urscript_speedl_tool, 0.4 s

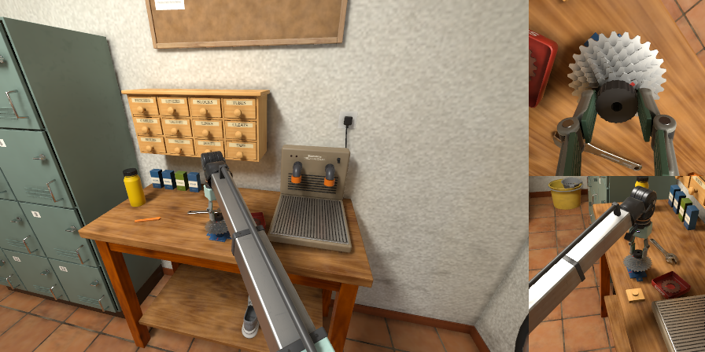R -185 502 746, 0 100 0, -79 0 -62, 39. Base. Camera 606, 0 41 91, 100 0 0

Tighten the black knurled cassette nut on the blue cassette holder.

speedl(in_tool([-0.001, 0.000, 0.001, 0.00, 0.00, -0.16]), a=5)
rq_move(111)
set_base([0.000, 0.000, 0.000])
